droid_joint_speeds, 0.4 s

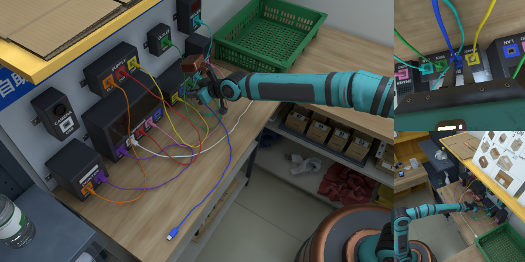R joints 11 14 102 9 10 -10, 930 -165 66, 80 -13 -59, 16 99 0, 16. Camera 551 615 906, 26 -57 -78, -91 -42 0

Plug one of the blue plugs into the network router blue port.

[0.04, 0.03, -0.03, 0.21, 0.00, -0.23, 1.00]
